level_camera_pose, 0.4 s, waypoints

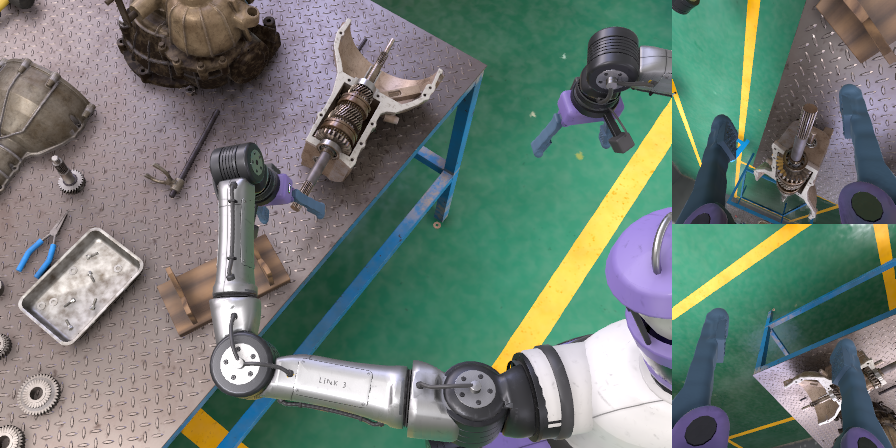R 367 1000 649, 0 100 0, -99 0 -14, 100. L -113 1172 615, 34 94 8, -94 33 9, 100. Camera 2168, -2 89 45, 100 3 0
R592750412500600500401500486100 L472793404534594508406533509100

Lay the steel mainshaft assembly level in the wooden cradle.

L482796424507600502406506532100
